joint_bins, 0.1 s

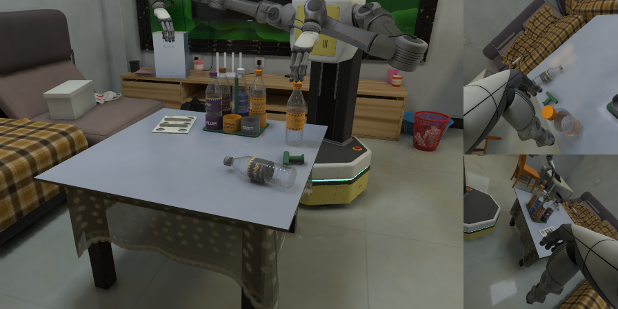R joints 16 101 -9 69 135 -96 -79, 434 -688 806, -3 0 -100, 39 92 -1, 99, tips 9 -7 133, 25 109 135, 6 109 135, -12 109 131. L joints 56 55 -46 133 47 -109 87, 590 208 757, 0 1 -100, -96 -27 0, 91, tips 10 2 134, 25 -105 137, 6 -105 135, -11 -106 131. Torso joints 423. Base. Camera 1716 891 1022, -68 -61 -40, -66 75 0

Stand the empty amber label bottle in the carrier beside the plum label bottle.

128 128 128 128 128 128 128 245 128 128 128 128 128 128 128 128 128 128 128 128 126 130 119 127 121 135 131 202 128 126 128 128 128 128 128 130 128 128 130 128 128 128 128 128
